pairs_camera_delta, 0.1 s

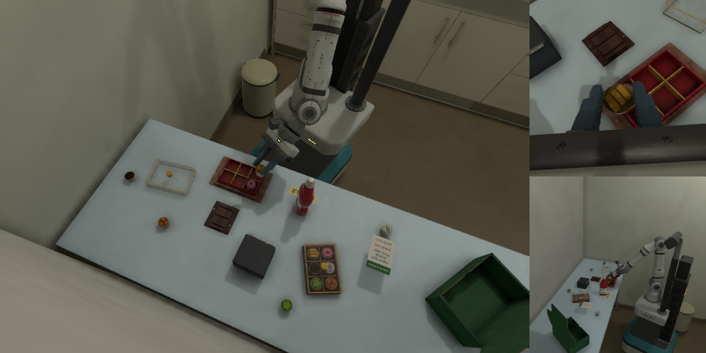R -12 -29 921, -61 71 34, -57 -70 44, 32. Base. Camera 1618, 3 -47 -88

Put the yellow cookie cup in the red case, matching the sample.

position x=-16 y=-1 z=+44 rotation rx=+5.3 ry=+2.5 rz=+3.4 grip=-2 | base forward=+0 left=+0 turn_left=+0.0
